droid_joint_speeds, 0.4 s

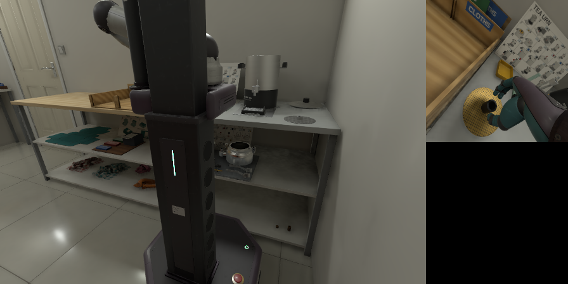R joints -97 70 -65 96 58 28 20, 442 402 839, 0 0 -100, 100 1 0, 42, tips 15 18 124, 23 75 125, 6 76 126, -10 40 66, -21 39 59. Torso joints 663. Base. Camera -594 -298 1044, 86 35 -37, 37 -93 -2

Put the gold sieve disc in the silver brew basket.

[0.03, 0.07, 0.07, -0.02, 0.07, -0.06, -0.01, 0.70, 0.000, 0.016, 0.000, 0.000, -0.019, 0.000, 0.000, -0.019, -0.001, 0.000, 0.000, 0.000, 0.000, 0.000, 0.000, 0.000, 0.000, 0.000, 0.000]
